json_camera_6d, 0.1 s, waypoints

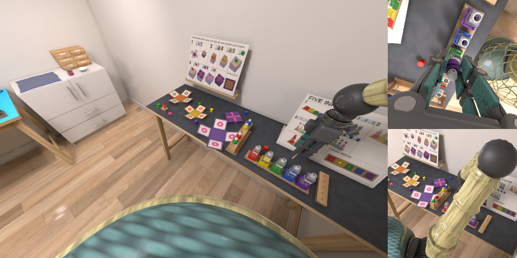R 440 79 519, 0 68 73, -52 62 -58, 23. Camera 623, 0 -69 -73
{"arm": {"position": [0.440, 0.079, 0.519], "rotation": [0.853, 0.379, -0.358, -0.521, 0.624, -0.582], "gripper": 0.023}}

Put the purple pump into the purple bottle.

{"arm": {"position": [0.454, 0.095, 0.504], "rotation": [0.924, 0.279, -0.261, -0.382, 0.675, -0.631], "gripper": 0.000}}
